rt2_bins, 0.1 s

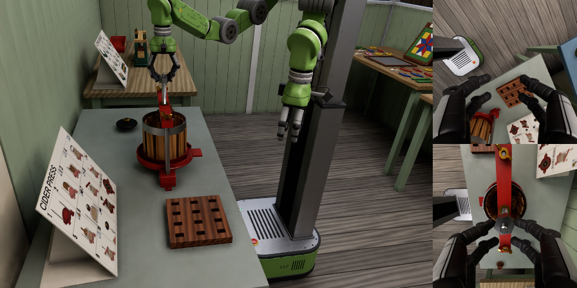R 584 99 379, 0 0 -100, 100 1 0, 32, tips 18 -24 147, 18 24 147, -18 18 145, -18 -19 145. L 260 534 355, 0 0 -100, 54 84 0, 49, tips 19 33 147, 18 -32 147, -18 -33 147, -18 33 147. Base. Camera 648 1307 765, -20 -85 -48, -98 20 6

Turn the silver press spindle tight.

0 130 129 128 128 128 170 167 128 123 128 128 133 128 128 134 128 128 123 128 128 128 128 128 128 128 154 128 128 128 128 128 128 128 128 128 128 128 128 128 128 128
